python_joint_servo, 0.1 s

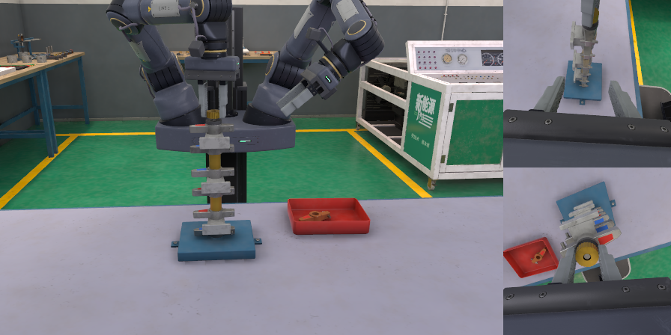R joints -6 56 43 57 -50 92 -123, 571 -28 334, 0 0 -100, -24 -97 0, 31. L joints 4 38 -3 72 33 75 74, 566 134 344, 1 -77 -64, -100 -2 0, 62. Torso joints 497. Base. Camera 1557 -2 548, -94 6 -33, 6 100 0
right.servo_j([-0.100, 0.977, 0.757, 0.988, -0.878, 1.608, -2.154])
right.gripper.move(0.031)
left.servo_j([0.072, 0.670, -0.052, 1.255, 0.574, 1.311, 1.294])
left.gripper.move(0.062)
torso.move(0.497)
base.move(0.000, 0.000, 0.000)

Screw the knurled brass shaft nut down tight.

right.servo_j([-0.117, 0.963, 0.704, 0.991, -0.838, 1.588, -1.697])
right.gripper.move(0.000)
left.servo_j([0.073, 0.672, -0.052, 1.257, 0.575, 1.308, 1.292])
torso.move(0.498)
